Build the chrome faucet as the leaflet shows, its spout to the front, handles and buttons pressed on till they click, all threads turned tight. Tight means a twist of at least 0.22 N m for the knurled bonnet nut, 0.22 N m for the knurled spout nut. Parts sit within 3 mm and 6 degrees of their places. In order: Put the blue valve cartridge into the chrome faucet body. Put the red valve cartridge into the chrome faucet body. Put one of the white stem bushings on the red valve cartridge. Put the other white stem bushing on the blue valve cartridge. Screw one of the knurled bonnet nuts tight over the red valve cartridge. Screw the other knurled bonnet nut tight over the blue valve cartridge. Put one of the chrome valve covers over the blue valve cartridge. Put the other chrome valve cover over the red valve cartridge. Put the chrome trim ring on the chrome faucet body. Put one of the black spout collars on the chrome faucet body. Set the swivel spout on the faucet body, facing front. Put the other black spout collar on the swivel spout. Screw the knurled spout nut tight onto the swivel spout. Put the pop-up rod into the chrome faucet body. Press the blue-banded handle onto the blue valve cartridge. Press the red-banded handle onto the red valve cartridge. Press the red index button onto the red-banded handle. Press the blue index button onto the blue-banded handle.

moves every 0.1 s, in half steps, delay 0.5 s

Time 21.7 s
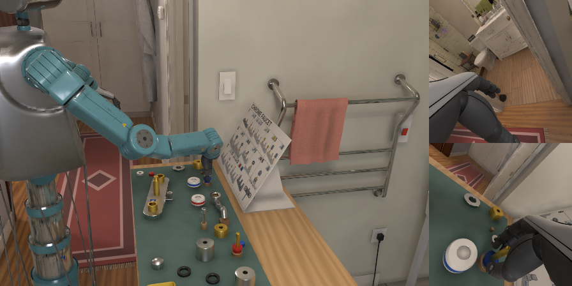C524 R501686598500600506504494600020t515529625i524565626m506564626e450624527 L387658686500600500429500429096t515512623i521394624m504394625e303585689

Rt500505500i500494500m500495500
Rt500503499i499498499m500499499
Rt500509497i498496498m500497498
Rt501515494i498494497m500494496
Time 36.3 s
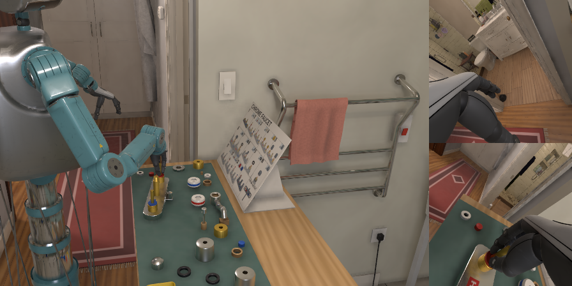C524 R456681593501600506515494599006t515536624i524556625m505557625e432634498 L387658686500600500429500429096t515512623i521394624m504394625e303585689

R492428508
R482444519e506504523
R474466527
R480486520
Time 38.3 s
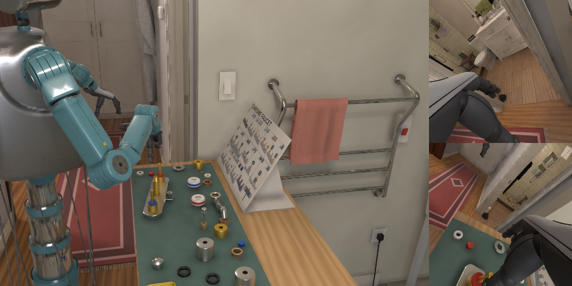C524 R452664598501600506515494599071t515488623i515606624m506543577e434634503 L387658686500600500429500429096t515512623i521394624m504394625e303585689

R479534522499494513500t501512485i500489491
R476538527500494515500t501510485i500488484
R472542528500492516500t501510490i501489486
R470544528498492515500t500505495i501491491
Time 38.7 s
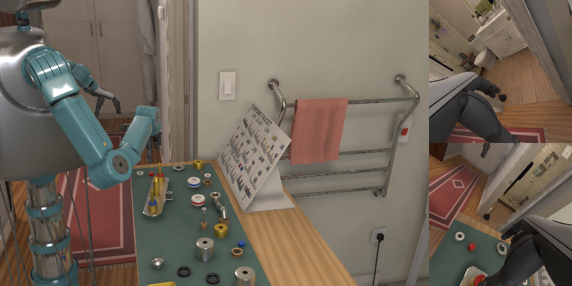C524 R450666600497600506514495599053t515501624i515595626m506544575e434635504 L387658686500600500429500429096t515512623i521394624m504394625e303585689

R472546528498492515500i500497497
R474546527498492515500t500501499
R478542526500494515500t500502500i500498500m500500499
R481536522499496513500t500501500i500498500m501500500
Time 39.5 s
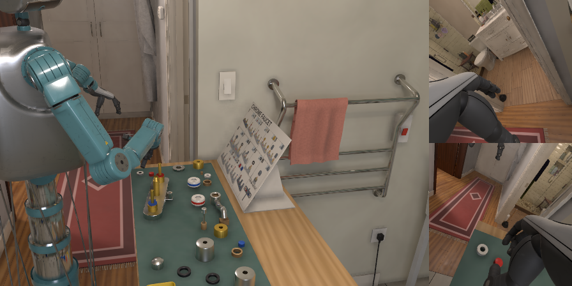C524 R438683611476597502504499600025t516519606i516575607m506544574e431638517 L387658686500600500429500429096t515512623i521394624m504394625e303585689

hold
hold
hold
R496514507
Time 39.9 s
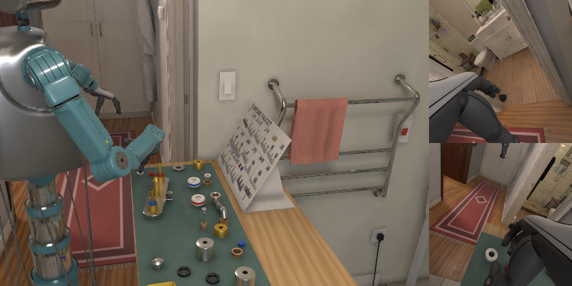C524 R435689614470595500501500600020t517522606i517571607m506544572e430638521 L387658686500600500429500429096t515512623i521394624m504394625e303585689

R489528513
R487534514
R492532508
R497526505
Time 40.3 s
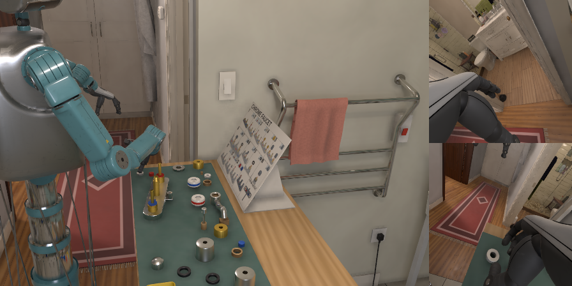C524 R435689614470595500501500600023t516521606i517573607m506544574e430638522 L387658686500600500429500429096t515512623i521394624m504394625e303585689

R501522502
R500512500
R500504500
hold
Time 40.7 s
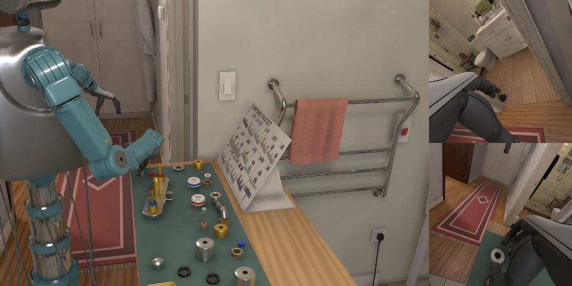C524 R433695616470595500501500600023t516520606i517573607m506544574e428639525 L387658686500600500429500429096t515512623i521394624m504394625e303585689

Rt500500501
hold
Rt500505501i500495501
hold
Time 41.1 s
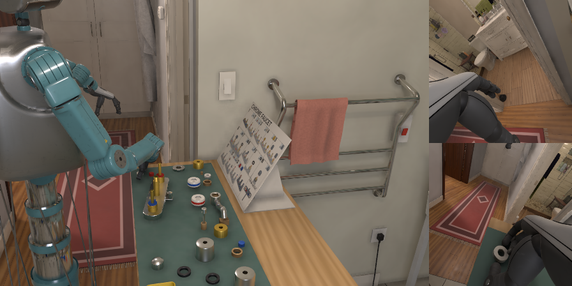C524 R433698616470595500501500600023t516520606i517573607m506544574e428639525 L387658686500600500429500429096t515512623i521394624m504394625e303585689

Ri500495500
Ri501495500
Ri501495500
Rt501504500i501495500
Ri500495500
Rt500505500i500495500
Rt500501499i500499499
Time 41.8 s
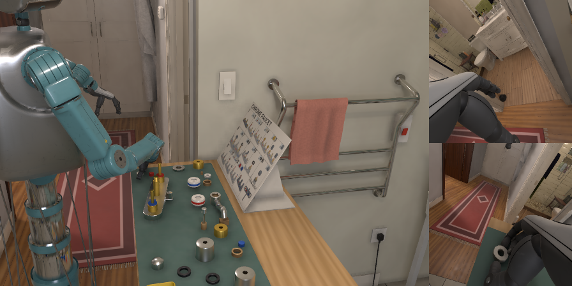C524 R433698616470595500501500600018t517523607i517568608m506544574e428639525 L387658686500600500429500429096t515512623i521394624m504394625e303585689

Rt500503498i501498498m500500498
R498500501i501497498m500500497
R498490501t500504499m500500497
R500478500t499502500m500500497
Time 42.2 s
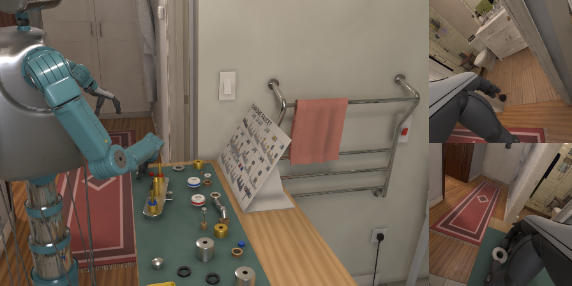C524 R433698616470595500501500600014t517524607i518562608m506544574e428639525 L387658686500600500429500429096t515512623i521394624m504394625e303585689

R502466499t499501500i500497499m500500497
R514454490m500500497
R534438473
R553428455500498500500
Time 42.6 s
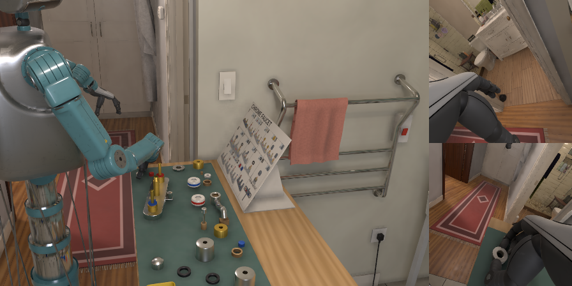C524 R433697616470595500501500600012t518526606i518563608m506544571e428639525 L387658686500600500429500429096t515512623i521394624m504394625e303585689

R563426447
R570428445501496502500
R574434442i501496498
R568448445500496500500
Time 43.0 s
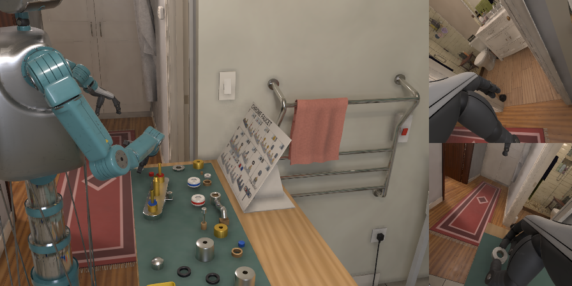C524 R436688614470595500501500600012t517526607i518563608m506544568e431638522 L387658686500600500429500429096t515512623i521394624m504394625e303585689

R556466454t500502499m500500499
R538482470
R517494485t499501499i500497499
hold
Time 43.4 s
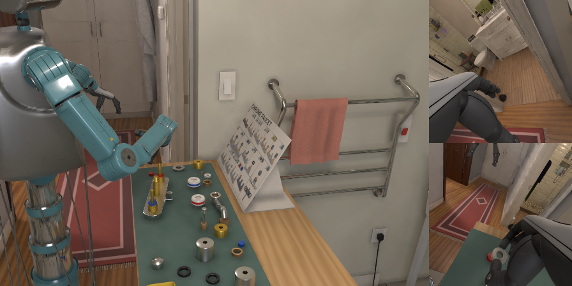C524 R450673602470595500499500600012t517526607i518563608m506544568e440632512 L387658686500600500429500429096t515512623i521394624m504394625e303585689

Rm500500501
Rt500501499
hold
R493508496
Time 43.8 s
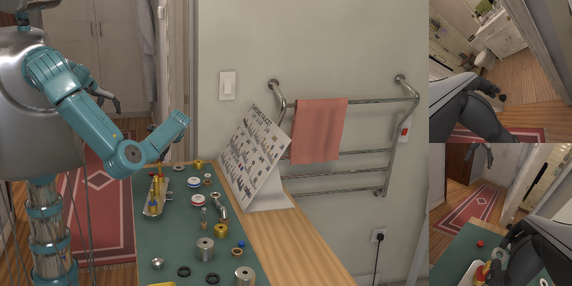C524 R458668595470595500498500600012t517526607i518563608m506544567e444629508 L387658686500600500429500429096t515512623i521394624m504394625e303585689

R485514491
R488518493
R495518497
R498518501
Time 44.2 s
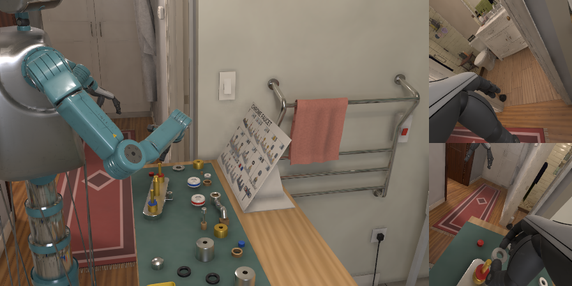C524 R458668595470595500498500600012t517526607i518563608m506544568e444629508 L387658686500600500429500429096t515512623i521394624m504394625e303585689

R500520500
R500526500
R500532500
R498542501
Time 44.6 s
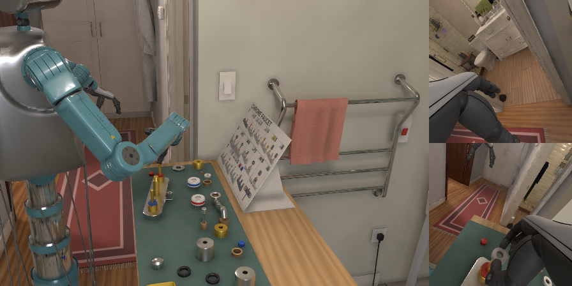C524 R456671594470595500498500600012t517526607i518563608m506544568e442630507 L387658686500600500429500429096t515512623i521394624m504394625e303585689

R500548500
R500540500
R500528500
R500514500
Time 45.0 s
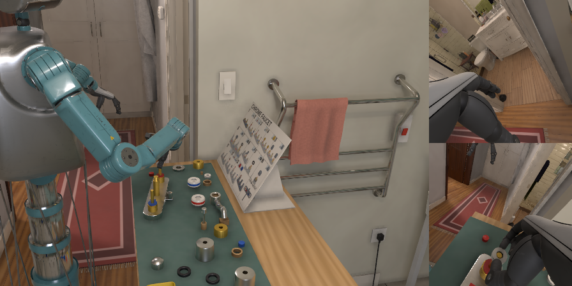C524 R456677594470595500498500600012t517526607i518563608m506544568e441631507 L387658686500600500429500429096t515512623i521394624m504394625e303585689

hold
hold
Rt500501500i500498499
R500498500t499500500i500499500
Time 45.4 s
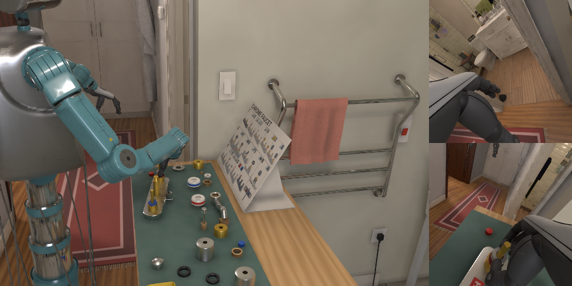C524 R456685594470595499498500600012t517526607i518563608m506544568e439633509 L387658686500600500429500429096t515512623i521394624m504394625e303585689

Rt500499500i500501500
Rt500498500i500502500
Rt500497500i500503499
R500496500t500497500i500503500
R500476500t499493500i499509500m500500502
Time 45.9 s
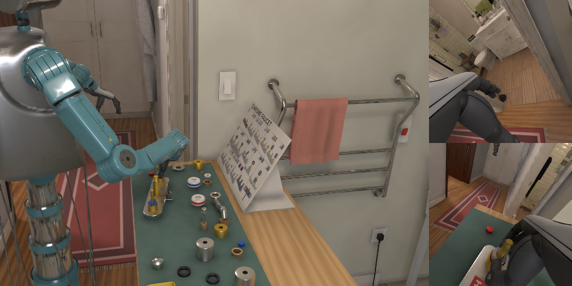C524 R456685594470595500498500600012t517526607i518564608m506544568e439633509 L387658686500600500429500429096t515512623i521394624m504394625e303585689

R502452501t499496500m500500504
R509436504500506500500t500498500m500500505
R518436506500512500500m500500504
R532464512501522502500
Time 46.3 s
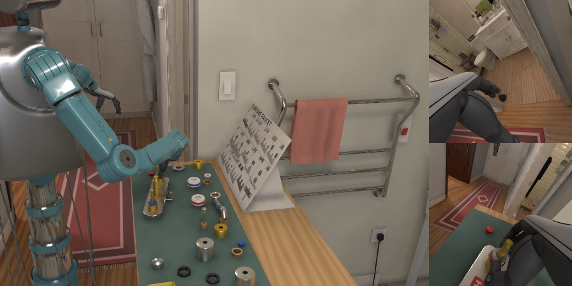C524 R456685594470595500498500600017t517523607i518566608m506544568e439633509 L387658686500600500429500429096t515512623i521394624m504394625e303585689

R544496518501532502500
R551518522500536500500m500500501
R553526521500536500500
R551526520500536500500
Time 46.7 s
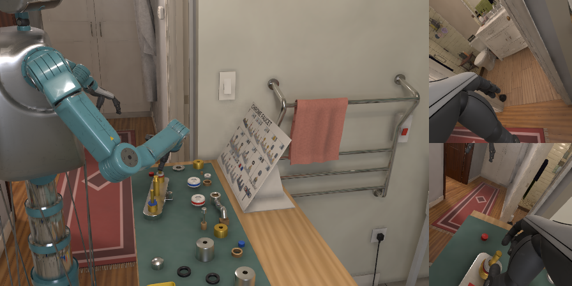C524 R458673595470595501502500600024t517519607i517574608m506544573e441630507 L387658686500600500429500429096t515512623i521394624m504394625e303585689

R546524519500536500500
R546522519499536498500
R549524520499536498500
R549524520499536498500
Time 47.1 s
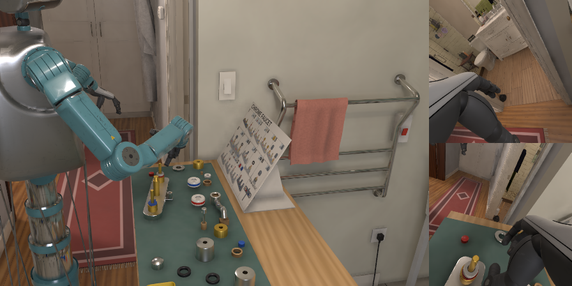C524 R468675599470595508526500597024t517519607i517574608m506544574e441631510 L387658686500600500429500429096t515512623i521394624m504394625e303585689

R546522519499536498500
R549522520500536500500
R551524522500536500500
R551528522499536498500
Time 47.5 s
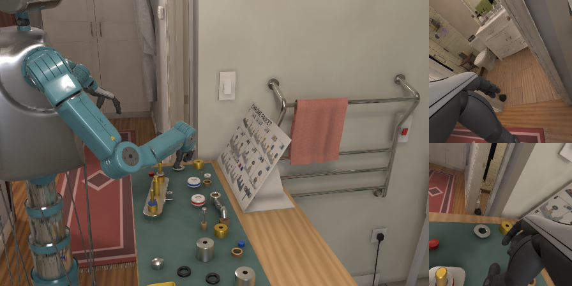C524 R478680604473595515550500587024t517519607i517574608m506544574e440632515 L387658686500600500429500429096t515512623i521394624m504394625e303585689

R547526521499534498500
R537524517499528498500
R528520511499520498500
R516514504499512498500
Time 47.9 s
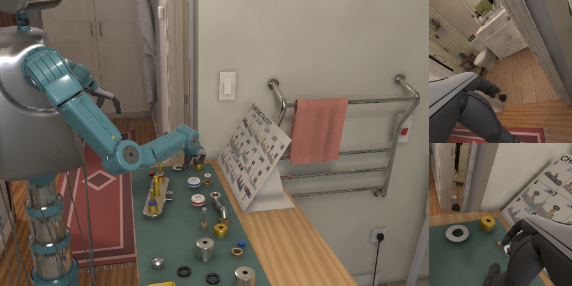C524 R488685608478595521571501571024t517519607i517574608m506544574e439633523 L387658686500600500429500429096t515512623i521394624m504394625e303585689

hold
hold
hold
R508510508
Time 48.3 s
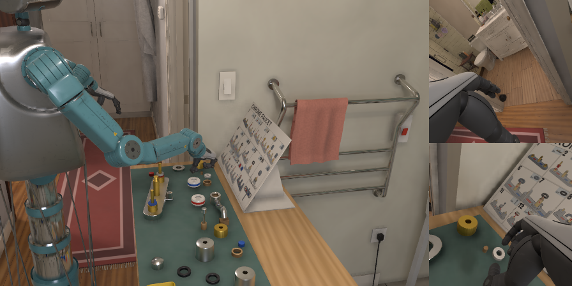C524 R497690612483595525583500555024t517519607i517574608m506544574e439632532 L387658686500600500429500429096t515512623i521394624m504394625e303585689

R516522514
R514526515
R508526508
R503524503
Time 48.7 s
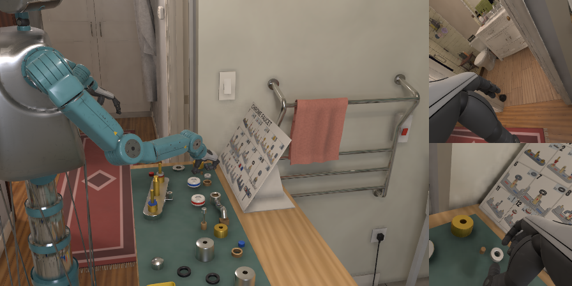C524 R498690612484595525585500553024t517519607i517574608m506544574e438632532 L387658686500600500429500429096t515512623i521394624m504394625e303585689

R500520500
hold
hold
hold
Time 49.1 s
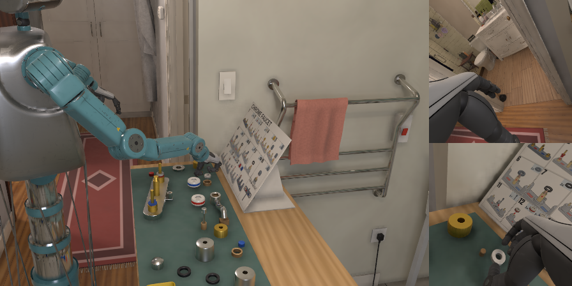C524 R500695614484595525585500553024t517519607i517574608m506544574e440629538 L387658686500600500429500429096t515512623i521394624m504394625e303585689

Rt500504500i500495500
hold
R500504500i501495500
Ri501495500
Ri501495500
Rt500504500i500495500
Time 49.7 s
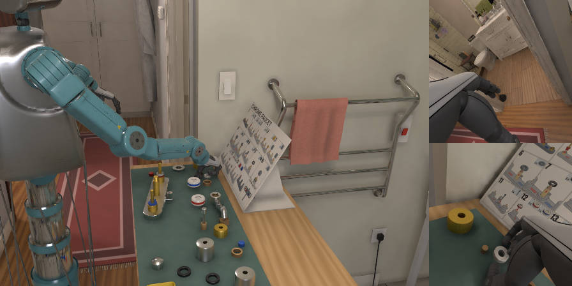C524 R500698615484595525585500553024t517519607i517574608m506544574e440629540 L387658686500600500429500429096t515512623i521394624m504394625e303585689

Rt500505500i500495500
Rt500505500i500495500
Rt500505500i501495500
Rt499501499i500499499
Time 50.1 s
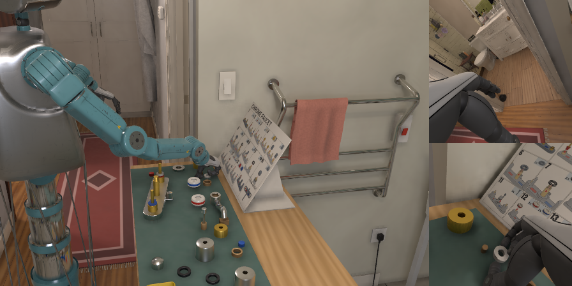C524 R500698614484595525585500553019t517522606i518567608m506544574e440628540 L387658686500600500429500429096t515512623i521394624m504394625e303585689

Rt500503499i501497498m500500498
Rm500500497
R500498500t500504499i501496498m500500497
R500490500t499503499m500500497
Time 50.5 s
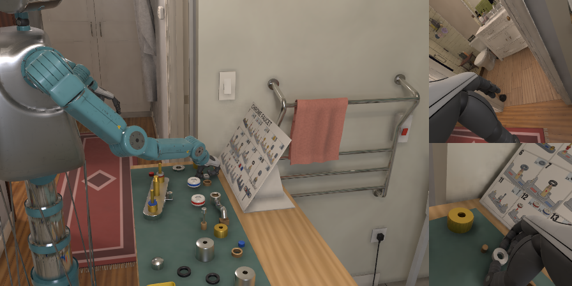C524 R500698614484595525585500553014t518524607i518562608m506544574e440628540 L387658686500600500429500429096t515512623i521394624m504394625e303585689

R502478501t499502499m500500497
R500466500t499500499i500496499m500500497
R490456486m500500497
R475446461502502501500m500500499
R463444435502504499500
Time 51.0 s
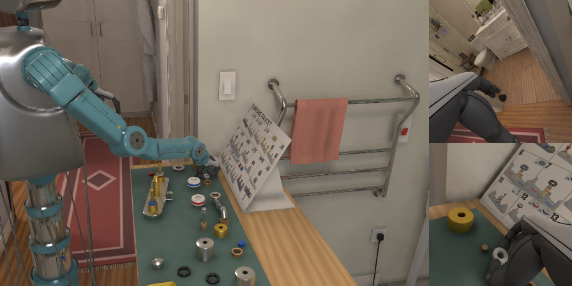C524 R500698614484595525585500553012t518526607i518563608m506544571e440629539 L387658686500600500429500429096t515512623i521394624m504394625e303585689

R452450417500506500500
R445458409501506502500t500502499
R444464405501506502500i501496498
R444466403501506502500m500500499
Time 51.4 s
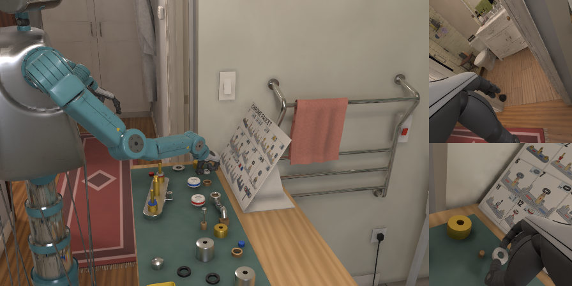C524 R499690613484595525585500553012t517526607i518563608m506544567e438632531 L387658686500600500429500429096t515512623i521394624m504394625e303585689

R444468403498506501500t500503499i501495498m500501498
R442472403498506501500
R441476402501506502500m500501498
R441478402501506502500
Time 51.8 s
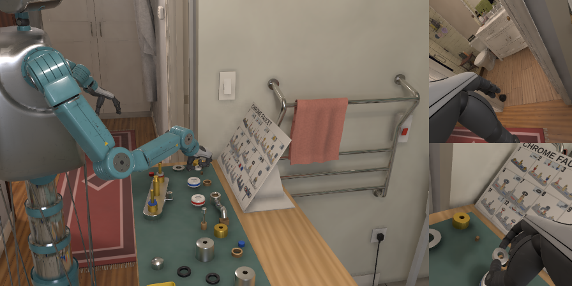C524 R489680595485595527587499549012t517526607i518563608m506544568e430638509 L387658686500600500429500429096t515512623i521394624m504394625e303585689

R443480401501506502500
R441484402501506502500
R441486402498506501500
R448490410498506501500
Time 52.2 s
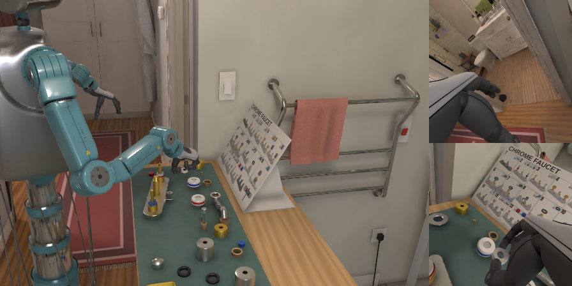C524 R477673575487595527589499545012t518526607i518563609m506545566e419636489 L387658686500600500429500429096t515512623i521394624m504394625e303585689

R459494430500506500500
R474498455
R489500480t499501499
R498500494t499500499i500496498m500499501
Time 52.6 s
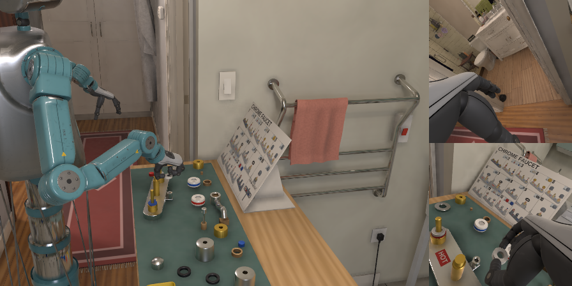C524 R465669555488595528591499541012t518527607i518563609m506545565e405627469 L387658686500600500429500429096t515512623i521394624m504394625e303585689

Rm500499502
hold
R499502502t500501499m500500502
R493510512
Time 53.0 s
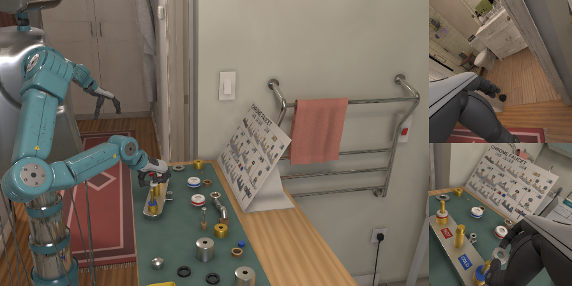C524 R458668542489595529593499538012t518527607i518563609m506545565e395620461 L387658686500600500429500429096t515512623i521394624m504394625e303585689

R489520521
R492522517
R496518507
R500518500
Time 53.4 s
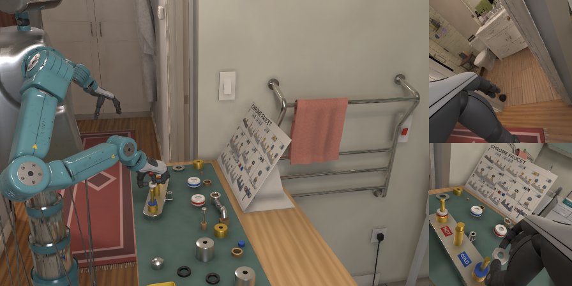C524 R458668541489595528592499538013t517526607i518563608m506544567e395620461 L387658686500600500429500429096t515512623i521394624m504394625e303585689

R500520500
R500526500
R500532500
R500542500
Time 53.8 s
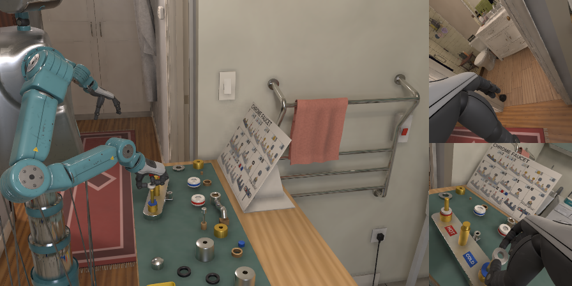C524 R456671544489595528592499538013t517526607i518563608m506544568e394623464 L387658686500600500429500429096t515512623i521394624m504394625e303585689

R500546500
R500540500
R500528500
R500514500
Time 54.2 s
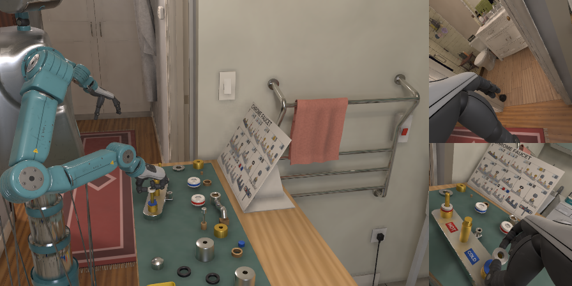C524 R456676544489595528592499538013t517526607i518563608m506544568e393624465 L387658686500600500429500429096t515512623i521394624m504394625e303585689

hold
hold
hold
Ri500498499
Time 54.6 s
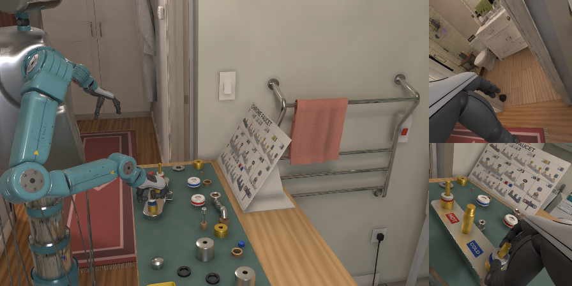C524 R456685544489595528592500538013t517526607i518563608m506544568e392626467 L387658686500600500429500429096t515512623i521394624m504394625e303585689

Rt499500500i500499500
R500498500t500499500i500501500
Rt500498500i500502500
Rt500497500i500503499
R499496498t500496500
R500476500t499493500i499509500m500500503
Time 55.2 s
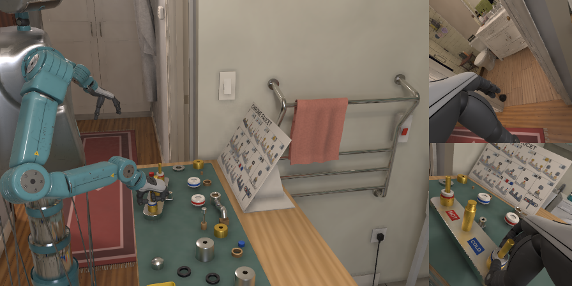C524 R456686545489595528592499538013t517526607i518563608m506544568e392626467 L387658686500600500429500429096t515512623i521394624m504394625e303585689

R500450500t499496500i499508500m500499504
R503428503t499499500m500500505
R504424509
R508440525m500500502
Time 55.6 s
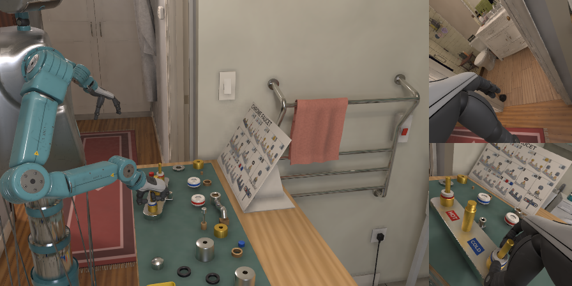C524 R456685544489595528592499538018t517522607i518566608m506544568e392626467 L387658686500600500429500429096t515512623i521394624m504394625e303585689

R513464536
R511484528m500500501
hold
hold
